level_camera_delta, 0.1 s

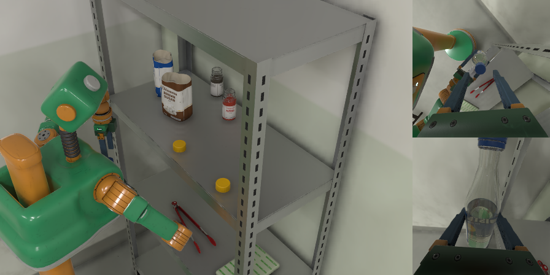R -351 1155 1238, -54 31 78, 82 -1 57, 64. L -345 983 1236, 0 100 1, 10 -1 99, 56. Camera 1908, 0 60 80, 100 1 0

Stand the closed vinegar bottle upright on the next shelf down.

R503502503500501500490 L500501500
